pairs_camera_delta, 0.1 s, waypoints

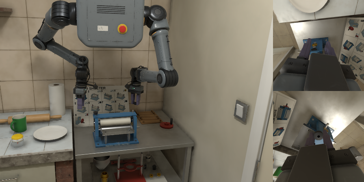R -7 79 1643, -3 96 29, 87 17 -47, 29. L -353 93 1519, -10 95 29, 2 -29 96, 46. Base. Camera 761, 4 -96 -29

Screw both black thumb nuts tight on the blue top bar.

R: position x=-10 y=+18 z=-26 rotation rx=-1.1 ry=+17.7 rz=+5.5 grip=-29 | L: position x=+75 y=+8 z=+18 rotation rx=-1.5 ry=+23.7 rz=+4.2 | base forward=+0 left=+0 turn_left=+0.0
